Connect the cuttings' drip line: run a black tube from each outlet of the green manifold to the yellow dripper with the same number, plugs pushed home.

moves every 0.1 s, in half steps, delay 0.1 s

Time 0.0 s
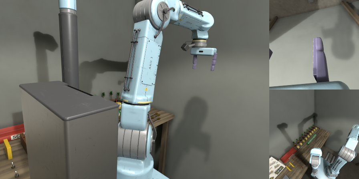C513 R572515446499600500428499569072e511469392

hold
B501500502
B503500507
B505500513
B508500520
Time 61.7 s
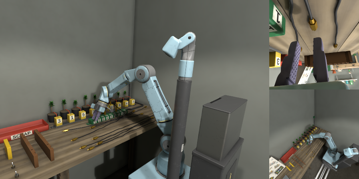C513 R440615499469587462578500437022e515529482

hold
hold
hold
R492512491498502501500
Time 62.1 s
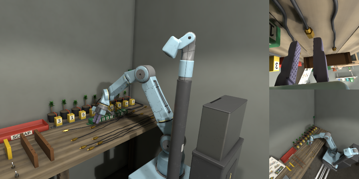C513 R440618498468587462577500436022e515529482

R485524481498506501500
R486526483
R490520490500502500500
R492518496
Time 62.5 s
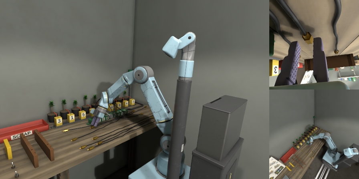C513 R438623495467586462575500434022e512531482

R493516497
R497510499e491504497
hold
hold
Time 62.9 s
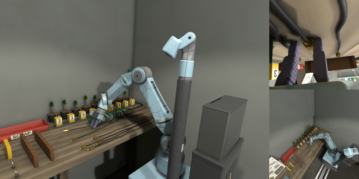C513 R437625495467586462575500434022e511531482

hold
R500502500500500500478
hold
hold
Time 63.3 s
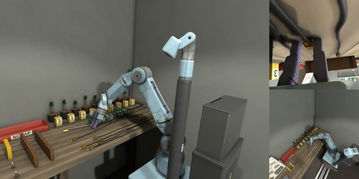C513 R437625495466586462575500434014e511531482

hold
hold
hold
hold
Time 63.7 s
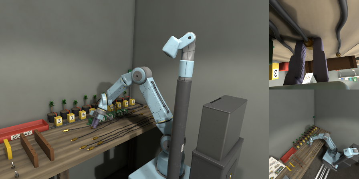C513 R437625495466586462575500434013e511531482

hold
R498478504505500497500
R496456508511498495500
R490450517524494493500
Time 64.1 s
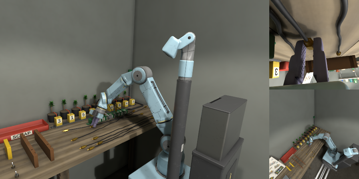C513 R436620495468588465576502435013e512530479

R484456530537490490500
R481456532544488487500
R482456534544488487500
R482456534545488489500
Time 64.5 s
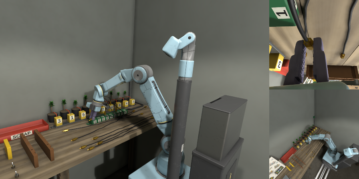C513 R433610502478597491581514443013e510528471

R480456535545490489500
R479460533544490487500
R477466537545488484500
R476472540544488482500
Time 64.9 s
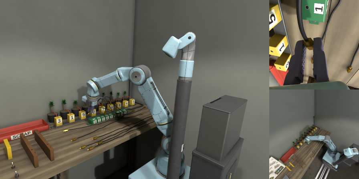C513 R428601510486596523587523457013e506529465

R473482542541490479500
R473490545542492476500
R469498547542492476500
R469502547541490475500
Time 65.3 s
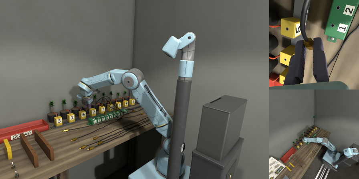C513 R422599520498586552593520470013e495536460

R469504547541490475500
R475504548538492474500e440552480
R482504551538494474500
R494504552537494473500
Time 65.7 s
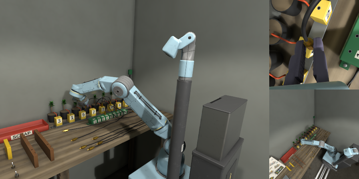C513 R416600531509566575598509480013e482547457

R505506554534496475500
R511508555520498484500
R510510551509500492500
R509506530
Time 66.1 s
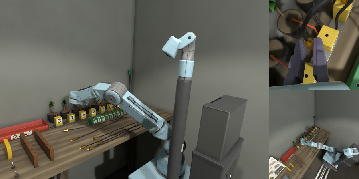C513 R418601543515551585598499483013e477554458

R502504511
hold
R500500500
R504500499
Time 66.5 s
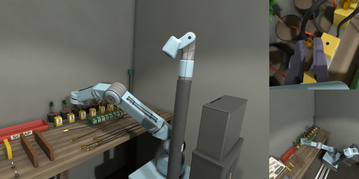C513 R418602544515551585598499483013e477554459

R520504501
R536508502501498502500
R533510502
R520512501
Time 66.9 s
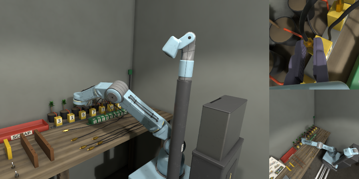C513 R424603544514550585599500484013e480550457

R506516501
R503516501
R500518500
R498524501497500499500
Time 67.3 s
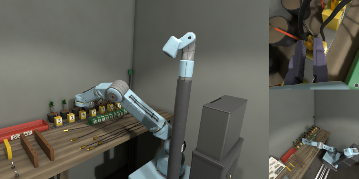C513 R425606545514550585599500483013e479551457

R498532501494500499500
R498536501
R498540501494500499500
R498540501
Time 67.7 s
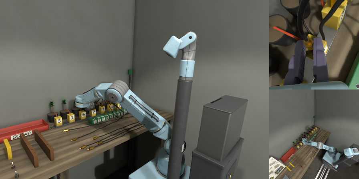C513 R425608545514550586599501483013e479552457

hold
hold
hold
hold
R499512498496500498500
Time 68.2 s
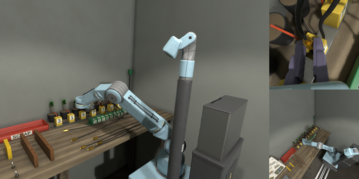C513 R425609545514550585599501483013e478552457

R499500498498500497500
R499498498499500498500
R500496500
R499496498500500500500
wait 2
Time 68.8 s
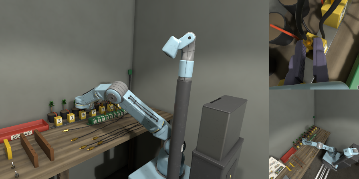C513 R425609545515550585599500483013e478552457

R499498498
R499500498500500500511
hold
hold
hold
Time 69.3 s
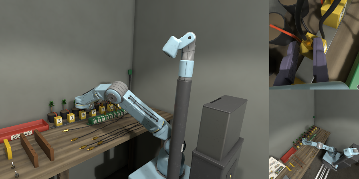C513 R425609545515550585599500483024e478552457

R498498497
R498480479
R498458458
R501430451501500502500
R503406454501502504500
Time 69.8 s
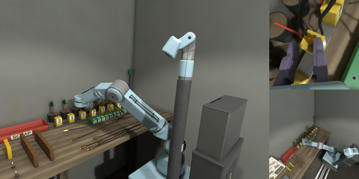C513 R425602539515550585599500483024e482547453

R516392463500508510500
R533396470500514517500
R553406471500522529500
R573422465501530540500
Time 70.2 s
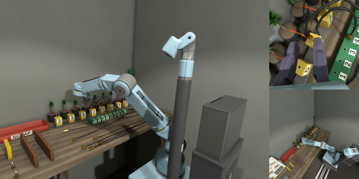C513 R430580531515552584597510476024e494536449

R593452459502540549500
R605480455502546557500
R607496461504550560500
R609500472504552560500
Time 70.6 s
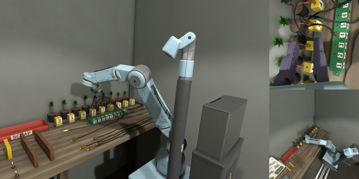C513 R451570522519558579574545450024e515524444

R604504493503552558500
R602508515503554558500
R599512542505556557500
R592512561505558554500
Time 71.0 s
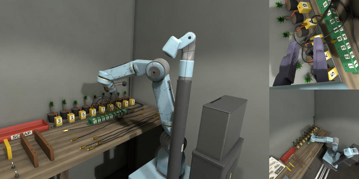C513 R473571523521566572522569431024e534517449

R592512571506560552500
R590512572508560550500
R591512574508560550500
R589514575509560549500e505500514
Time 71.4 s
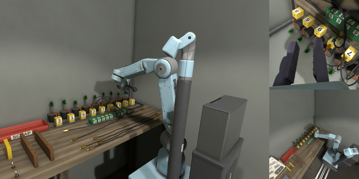C513 R493574539525572565462569438024e540516455

R581520573510562547500
R568530575510564544500
R554544579509564542500
R542556583511566541500
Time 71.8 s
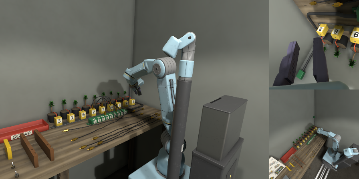C513 R510579556528578556418550472024e530518459

R530566584511566538500
R521574585511566538500
R518578584511566538500
R515578582510566537500
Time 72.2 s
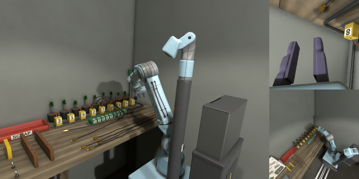C513 R516595575530583547405522522024e512529477

R508584572509558530500
R500586560509544523500
R497572546505526514500
R494554531
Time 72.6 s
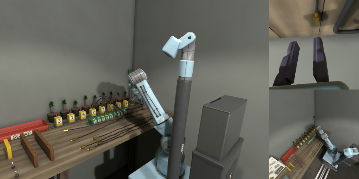C513 R518613590530586540419501559024e503542494

R496528515
hold
hold
hold
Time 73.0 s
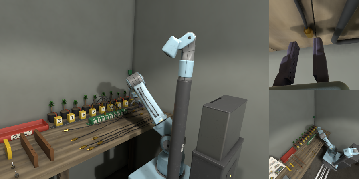C513 R517618593530587540420500560024e502544497

hold
hold
R507512507500504500500
R514524517502508499500
R514526517502508499500
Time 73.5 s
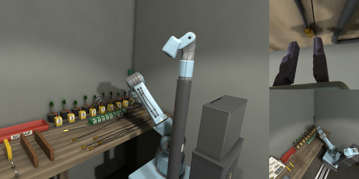C513 R518620594531587539421500562024e502546499

R511522509500506500500
R509518506
R505518504
hold
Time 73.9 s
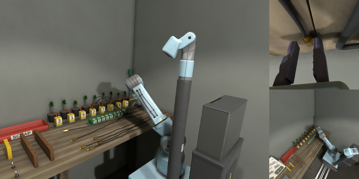C513 R520624596532586538424500564024e501549502

hold
R500500500500500500476
hold
hold
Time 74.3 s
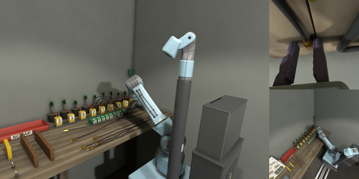C513 R521625596532586538424500564019e501549502

hold
hold
hold
hold
